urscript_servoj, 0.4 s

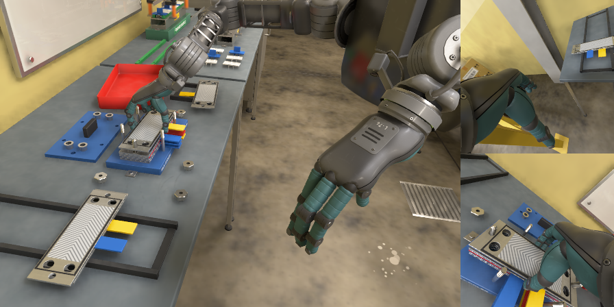R joints 71 69 -82 117 42 -85 92, 523 -360 60, 0 -1 -100, 76 -65 1, 70, tips 15 3 124, 23 89 125, 6 89 125, -10 42 56. L joints 59 56 -40 126 58 -98 52, 496 235 229, 0 0 -100, -100 0 0, 96, tips 15 12 123, 21 -106 124, 4 -106 125, -12 -107 122. Torso joints 261. Base. Camera 792 433 533, -46 -69 -56, -85 53 5
servoj([1.2382, 1.2081, -1.4237, 2.0466, 0.7323, -1.4905, 1.6069]) # right
rq_move(68) # right
set_thumb([0.015, 0.003, 0.124]) # right
set_index([0.023, 0.089, 0.125]) # right
set_middle([0.006, 0.089, 0.125]) # right
set_ring([-0.010, 0.042, 0.056]) # right
servoj([1.0377, 0.9860, -0.6950, 2.1970, 1.0058, -1.7081, 0.8990]) # left
rq_move(0) # left
set_thumb([0.015, 0.012, 0.123]) # left
set_index([0.021, -0.106, 0.124]) # left
set_middle([0.004, -0.106, 0.125]) # left
set_ring([-0.012, -0.107, 0.122]) # left
set_torso([0.261])
set_base([0.000, 0.000, 0.0000])

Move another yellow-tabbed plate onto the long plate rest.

servoj([1.2449, 1.2133, -1.4163, 2.0515, 0.7411, -1.4989, 1.5992]) # right
rq_move(107) # right
set_thumb([0.016, 0.029, 0.123]) # right
set_index([0.023, 0.076, 0.125]) # right
set_middle([0.006, 0.076, 0.124]) # right
